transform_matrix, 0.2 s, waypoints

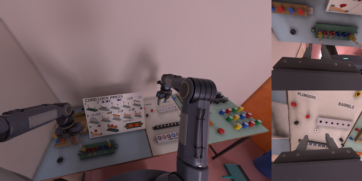R 557 -325 152, -1 0 -100, 28 -96 0, 56. L 357 282 149, -26 0 -97, 0 -100 0, 28. Base. Camera 56 -16 735, 76 -14 -64, -18 -98 0
right matrix: 0.959 0.282 -0.007 0.557 0.282 -0.959 0.000 -0.325 -0.007 -0.002 -1.000 0.152; gripper: 0.056
left matrix: 0.966 0.000 -0.257 0.357 0.001 -1.000 0.002 0.282 -0.257 -0.002 -0.966 0.149; gripper: 0.028
base: 0.000 0.000 0.000

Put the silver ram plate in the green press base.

right matrix: 0.896 0.443 -0.003 0.562 0.443 -0.896 -0.001 -0.337 -0.003 0.000 -1.000 0.142
left matrix: 0.965 0.001 -0.261 0.375 0.001 -1.000 0.001 0.327 -0.261 -0.002 -0.965 0.168
